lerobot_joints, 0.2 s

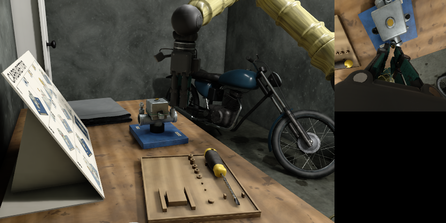R joints 146 42 41 117 120 69 75, 638 -215 942, 6 -2 -100, -37 -93 0, 14. Torso joints 448. Camera 746 655 1164, -8 -96 -28, -100 8 1
{"j1.pos": 146.1, "j2.pos": 42.0, "j3.pos": 40.9, "j4.pos": 117.5, "j5.pos": 120.0, "j6.pos": 69.3, "j7.pos": 74.9, "grip.pos": 12, "t1.pos": 448.1}

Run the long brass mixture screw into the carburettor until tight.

{"j1.pos": 143.0, "j2.pos": 45.2, "j3.pos": 44.7, "j4.pos": 116.1, "j5.pos": 120.4, "j6.pos": 73.8, "j7.pos": 50.5, "grip.pos": 12, "t1.pos": 448.1}
